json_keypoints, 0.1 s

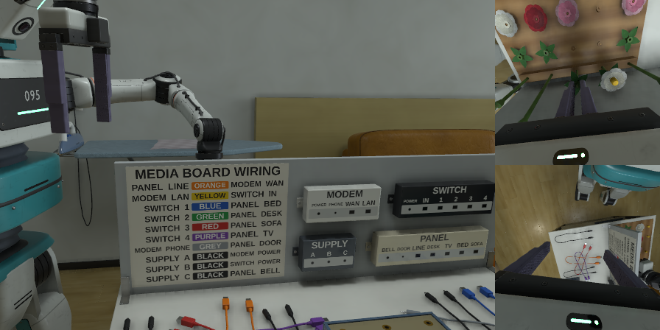R 341 -149 453, 0 0 -100, 0 100 0, 128. L 481 177 132, 4 -14 -99, 95 30 0, 13. Base. Camera 692 -777 538, -12 97 -23, 99 13 2
{"right": {"points": [341.4, -149.4, 572.6, 341.5, -223.3, 452.5, 341.5, -75.3, 452.6]}, "left": {"points": [476.0, 194.4, 250.6, 496.9, 182.1, 131.9, 465.4, 172.3, 132.0]}, "base": [0.0, 0.0, 0.000]}

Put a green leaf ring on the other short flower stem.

{"right": {"points": [341.5, -149.4, 572.6, 341.6, -223.4, 452.6, 341.5, -75.4, 452.6]}, "left": {"points": [476.0, 194.3, 244.9, 502.3, 183.6, 126.2, 460.3, 170.5, 126.3]}, "base": [0.0, 0.1, 0.000]}
